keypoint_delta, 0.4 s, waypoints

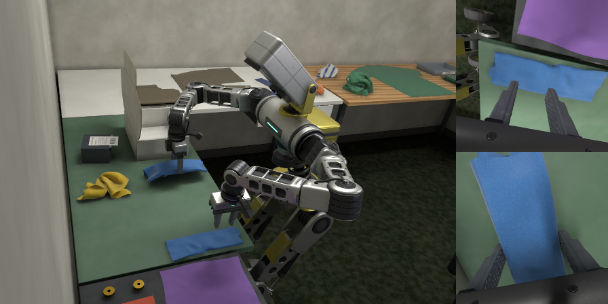R -109 830 1292, 5 100 2, 38 0 -93, 72. L 77 781 916, -7 98 16, -93 0 -38, 39. Base. Camera 895, 6 50 86, 99 -11 0

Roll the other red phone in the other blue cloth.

R490516527501500494497500505 L500500500 B500500500
